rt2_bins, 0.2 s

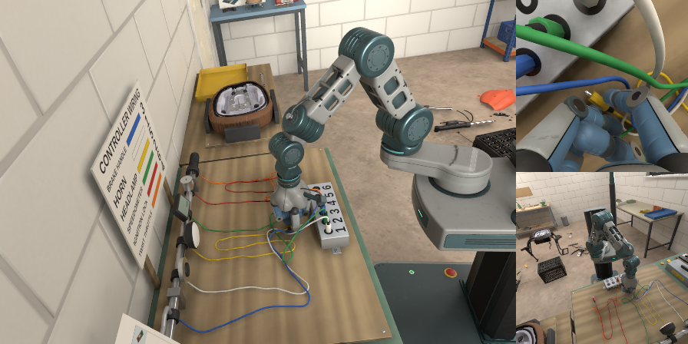R 524 117 20, 0 0 -100, 97 26 0, 0, tips 0 19 132, 15 0 160, 0 -19 97, -14 0 159. Base. Camera 439 866 790, 17 -78 -60, -98 -12 -12

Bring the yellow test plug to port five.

0 128 128 128 128 128 128 255 128 128 128 124 128 126 128 128 128 131 128 126 128 128 128
